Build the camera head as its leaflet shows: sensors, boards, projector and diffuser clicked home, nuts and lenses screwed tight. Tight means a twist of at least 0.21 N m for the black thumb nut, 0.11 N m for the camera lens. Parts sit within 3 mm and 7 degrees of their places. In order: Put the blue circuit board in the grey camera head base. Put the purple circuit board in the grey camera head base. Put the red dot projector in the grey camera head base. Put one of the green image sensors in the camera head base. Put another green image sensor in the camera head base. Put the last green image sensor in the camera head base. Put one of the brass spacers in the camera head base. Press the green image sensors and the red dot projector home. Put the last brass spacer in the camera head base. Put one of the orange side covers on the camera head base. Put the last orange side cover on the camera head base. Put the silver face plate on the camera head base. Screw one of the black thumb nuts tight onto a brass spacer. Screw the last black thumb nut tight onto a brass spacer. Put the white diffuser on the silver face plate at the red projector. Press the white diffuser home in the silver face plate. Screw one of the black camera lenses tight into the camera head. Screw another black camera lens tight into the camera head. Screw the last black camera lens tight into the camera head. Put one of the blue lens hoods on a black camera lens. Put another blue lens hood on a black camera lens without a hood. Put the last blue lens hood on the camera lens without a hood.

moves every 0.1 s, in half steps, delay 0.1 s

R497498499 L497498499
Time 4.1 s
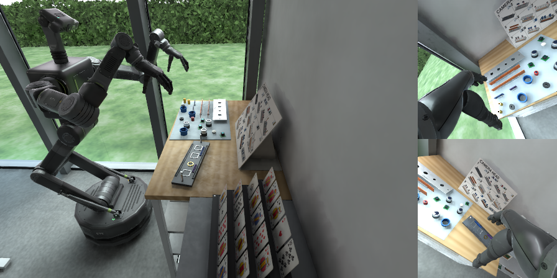C533 R440583477500600500600500499096t515488623i521606624m504606625r487607622l472604602e384577419 L448593596500600500400500501096t515512623i521394624m504394625r487393622l472396602e385607622

R488498483500492500500e484496479
R474498457500478500500e456494447
R462498432500468500500e437504430
R457496421502464499500e427512428
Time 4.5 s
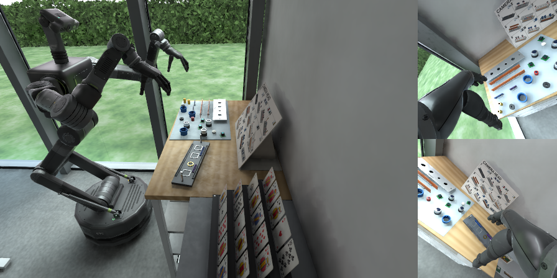C533 R436583471500600500599500511096t515488623i521606624m504606625r487607622l472604602e377577411 L448593596500600500400500501096t515512623i521394624m504394625r487393622l472396602e386607622

R456498419502462499500e426518435
R456498423500462500500
R458498427500462500500
R463498433500466500500
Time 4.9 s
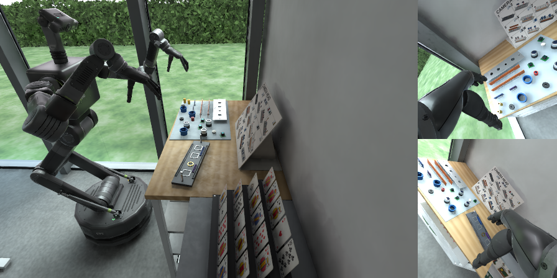C533 R427583455500600500593499537096t515488623i521606624m504606625r487607622l472604602e362580399 L448593596500600500400500501096t515512623i521394624m504394625r487393622l472396602e385607622

R473498451500476500500
R485498476500488500500
hold
L499498503
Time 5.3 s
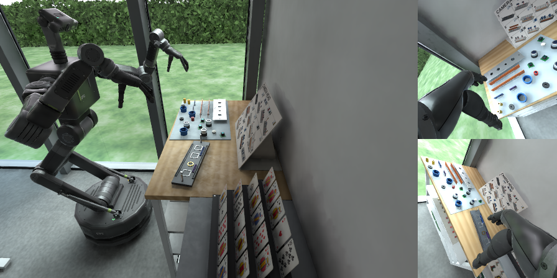C533 R424583448501600501588499547096t515488623i521606624m504606625r487607622l472604602e355581396 L448593596500600500400500501096t515512623i521394624m504394625r487393622l472396602e385607622

hold
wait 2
R496496500
hold
R496496502
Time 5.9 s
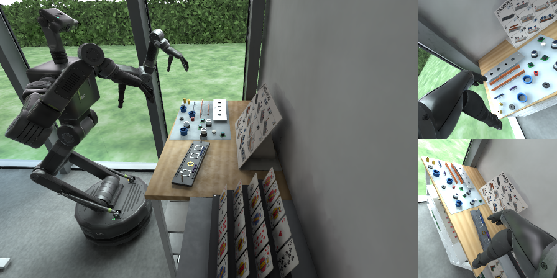C533 R424583448500600500588499547096t515488623i521606624m504606625r487607622l472604602e355581396 L448593596500600500400500501096t515512623i521394624m504394625r487393622l472396602e386607622

hold
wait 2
B501497499
B505491495
B511482489
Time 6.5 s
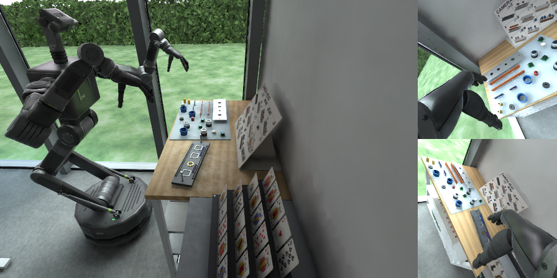C533 R424582448500600500588500547096t515488623i521606624m504606625r487607622l472604602e356581394 L448593595500600500400500502096t515512623i521394624m504394625r487393622l472396602e387607620

B516472483
B520464478
R502502490 B524457474
B527451471
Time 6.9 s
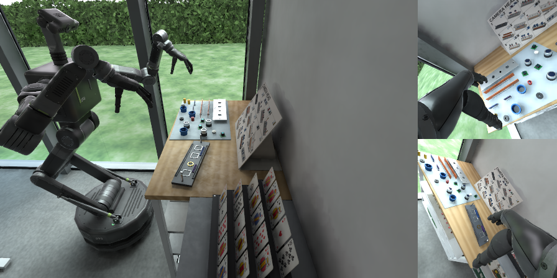C533 R426582428500600500591500542096t515488623i521606624m504606625r487607622l472604602e355581376 L459593574500600500400500507096t515512623i521394624m504394625r487393622l472396602e401607600

B529446469
B530443467
B531440465
B532440464
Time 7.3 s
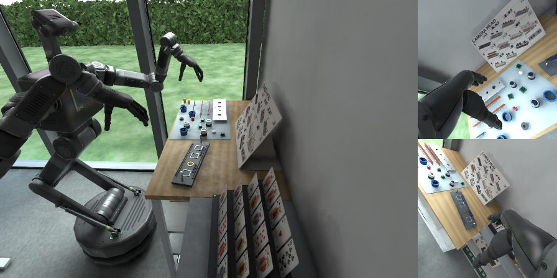C533 R429582394500600500595500533096t515488623i521606624m504606625r487607622l472604602e353581348 L475593536500600500401500517096t515512623i521394624m504394625r487393622l472396602e420607566

B532441465
B530445467
B528448470
B525454473
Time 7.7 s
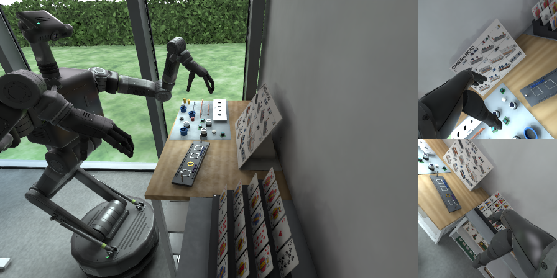C533 R427583356500600500597500523096t515488623i521606624m504606625r487607622l472604602e347581320 L488593493500600500404500527096t515512623i521394624m504394625r487393622l472396602e436607530

B521462477
B517470481
B512478487
B507486492
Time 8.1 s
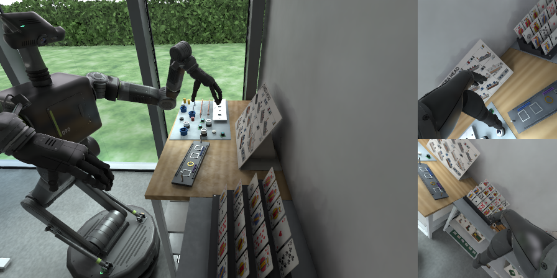C533 R424582333501600500599499516096t515488623i521606624m504606625r487607622l472604602e342581305 L493593465500600500406500533096t515512623i521394624m504394625r487393622l472396602e443607510

hold
hold
hold
hold
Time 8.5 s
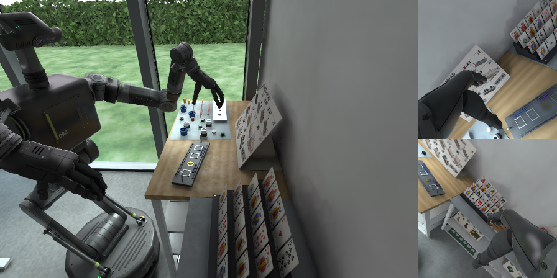C533 R423582331501600500599499515096t515488623i521606624m504606625r487607622l472604602e342581303 L494593463500600500406500534096t515512623i521394624m504394625r487393622l472396602e444607508

hold
hold
hold
hold
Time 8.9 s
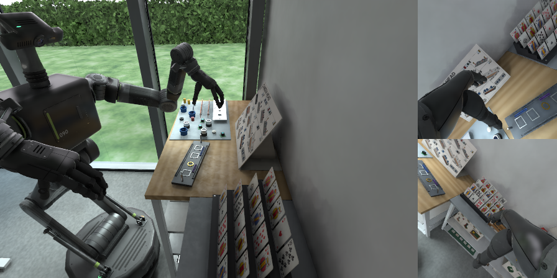C533 R423583330500600500599500515096t515488623i521606624m504606625r487607622l472604602e342581303 L494593462500600500406500534096t515512623i521394624m504394625r487393622l472396602e444607507

hold
hold
hold
R498500501 L498500501
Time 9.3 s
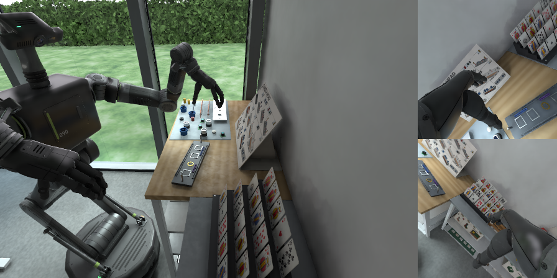C533 R423582331500600500599499515096t515488623i521606624m504606625r487607622l472604602e342581303 L494593462500600500406500534096t515512623i521394624m504394625r487393622l472396602e444607507

R500512500e509520500 L500512500e503514501
R501530502e514544498 L501530502e506530504
R501548502501500502500e518562496 L501550502501500502500e509546509
R501556502e514566496 L501558502e507550516
